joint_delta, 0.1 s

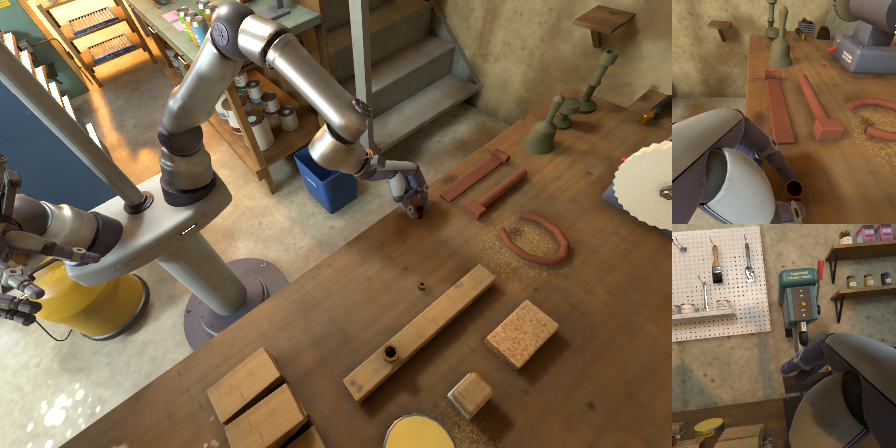R joints -45 4 146 41 -58 4, 424 -68 219, 66 56 -50, 74 -40 54, 106, tips 16 -12 136, 28 115 137, 5 116 138, -18 116 134. L joints 22 31 84 101 -36 -38, 593 538 21, 63 -1 -78, 13 -99 11, 1, tips 17 -34 137, 24 -66 139, 5 -36 98, -11 -30 88. Camera 888 171 611, -53 27 -80, 60 79 -12

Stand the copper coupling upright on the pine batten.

L499499500501499499499t501489497i499510496m500502495r500501495
